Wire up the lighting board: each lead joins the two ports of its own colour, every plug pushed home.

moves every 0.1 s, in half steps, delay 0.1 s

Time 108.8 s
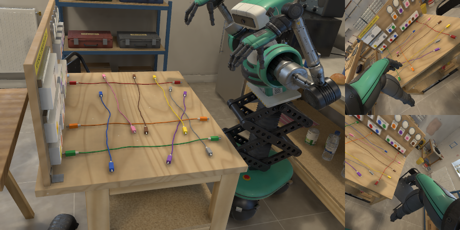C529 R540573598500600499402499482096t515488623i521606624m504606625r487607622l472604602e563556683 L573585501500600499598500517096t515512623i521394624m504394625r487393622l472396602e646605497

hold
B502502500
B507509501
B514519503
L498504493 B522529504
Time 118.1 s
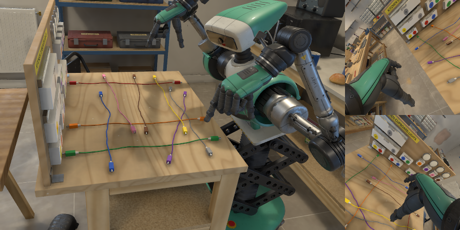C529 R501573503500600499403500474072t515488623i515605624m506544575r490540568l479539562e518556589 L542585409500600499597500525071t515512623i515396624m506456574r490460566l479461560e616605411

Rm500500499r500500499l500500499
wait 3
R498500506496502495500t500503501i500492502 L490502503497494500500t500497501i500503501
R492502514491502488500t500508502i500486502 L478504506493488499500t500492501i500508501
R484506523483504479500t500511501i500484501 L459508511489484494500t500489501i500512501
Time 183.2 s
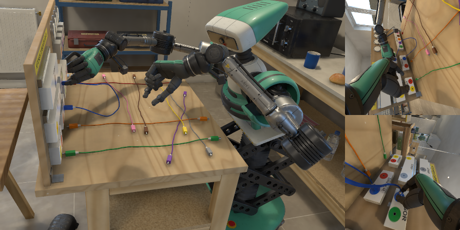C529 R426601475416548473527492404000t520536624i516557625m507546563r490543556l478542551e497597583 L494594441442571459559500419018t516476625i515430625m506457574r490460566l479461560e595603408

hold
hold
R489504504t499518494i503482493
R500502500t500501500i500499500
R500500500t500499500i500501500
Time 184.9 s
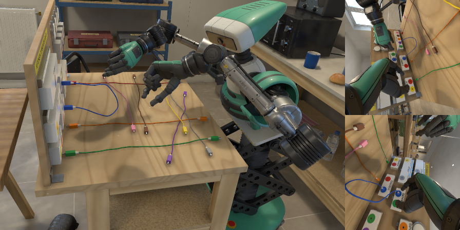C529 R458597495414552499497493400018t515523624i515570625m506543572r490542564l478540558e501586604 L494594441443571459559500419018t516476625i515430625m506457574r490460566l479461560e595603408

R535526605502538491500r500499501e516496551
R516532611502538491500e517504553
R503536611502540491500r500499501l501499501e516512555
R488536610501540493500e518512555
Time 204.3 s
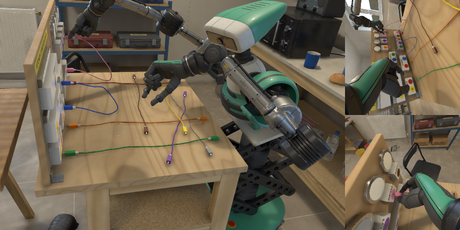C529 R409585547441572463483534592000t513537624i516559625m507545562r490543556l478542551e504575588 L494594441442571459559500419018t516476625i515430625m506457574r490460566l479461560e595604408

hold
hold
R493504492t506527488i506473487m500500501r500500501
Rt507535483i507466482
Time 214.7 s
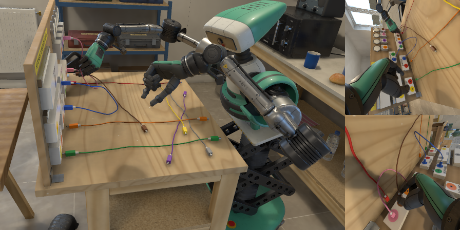C529 R415623545424565498525526407002t515534624i516556625m506545563r490542556l478542551e505593621 L493594441443571459559500419018t516476625i515430625m506457574r490460566l479461560e595603408

Rt501507498i502491497
Ri501491497
Rt501508498m500500501
hold
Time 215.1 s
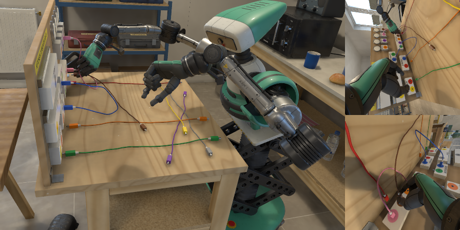C529 R414624545424565498525526407003t515533624i517556626m506545562r490543556l478542551e505593621 L494594441443571459559500419018t516476625i515430625m506457574r490460566l479461560e595603408

hold
R500498500
hold
R491498498500498500500
R485498496502498501500
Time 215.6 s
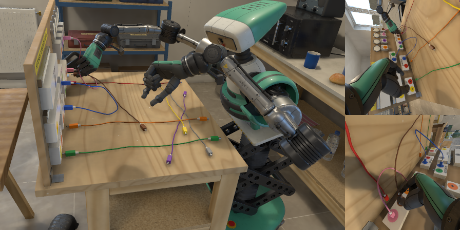C529 R414624545424565498525526407003t515533624i516556626m506545563r489543556l478542551e505593621 L494594441443571459559500419018t516476625i515430625m506457574r490460566l479461560e595603408

R482498497
R484498495
R485500496
R487500497
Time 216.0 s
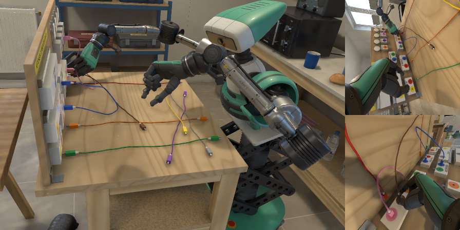C529 R411623544423564497525527407003t515533624i516556626m506545563r489543556l478542551e503594617 L494594441443571459559500419018t516476625i515430625m506457574r490460566l479461560e595603408

R488500499
R487500500499500502500
Rt501511497i502489496
Rt500512496i502487495
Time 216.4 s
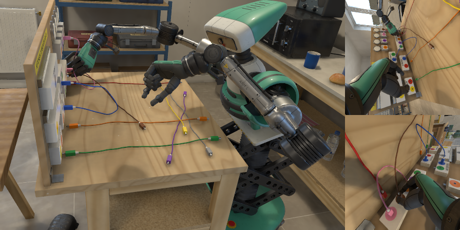C529 R409623543423564497525526407003t516533624i516556626m506545563r489543556l478542551e503594616 L494594441442571459559500419018t516476625i515430625m506457574r490460566l479461560e595603408

R496500502t500514496i502486495m500500499
Rt500516495i502484494
Rt501518494i503483493
Ri503482493
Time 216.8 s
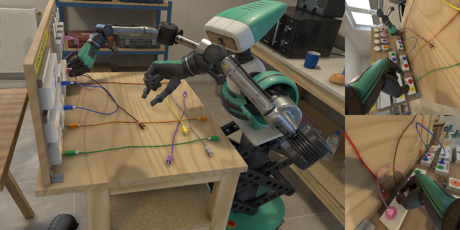C529 R408624544423564497526526407002t516533624i516556625m506545563r489543556l478542551e503594616 L494594441443571459559500419018t516476625i515430625m506457574r490460566l479461560e595603408

hold
R497500500t502527489i505473487m500500501l500500501
R496500499t504535484i507466481
R494500498t504535483i507466480
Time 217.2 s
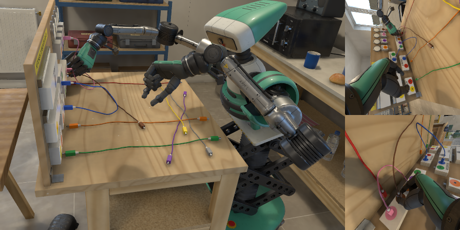C529 R408624543423564497526526407002t515534624i516555625m506545563r489543556l478542551e503594616 L494594441443571459559500419018t516476625i515430625m506457574r490460566l479461560e595603408

R490502500i507466480
R484502501t504536483m500500499
R480504503
R479504504
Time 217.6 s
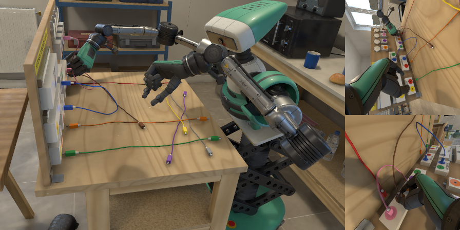C529 R408623543423564497526526407001t516534624i517555625m506545563r489543556l478542551e502595615 L494594441442571459559500419018t516476625i515430625m506457574r490460566l479461560e595603408

R476504504
R475504506
hold
Rt503535482i507464479l500500499
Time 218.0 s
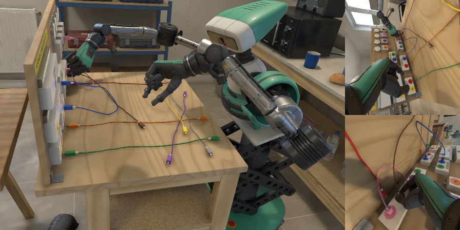C529 R407623543423564496526526407000t516535624i516556626m506545562r489543556l478542551e501595613 L494594441442571459559500419018t516476625i515430625m506457574r490460566l479461560e595603408

hold
hold
hold
R479506507
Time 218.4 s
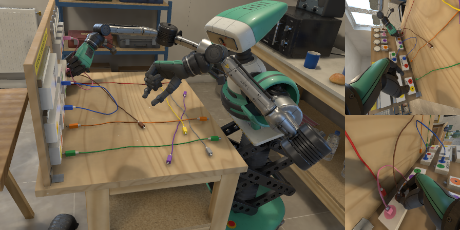C529 R406623543423564496526526407000t517536624i517557626m506545562r489543556l477542550e501595613 L494594441442571459559500419018t516476625i515430625m506457574r490460566l479461560e595603408

R477506507
hold
hold
hold
R491502505t501529486i506465481m500500501l501500501
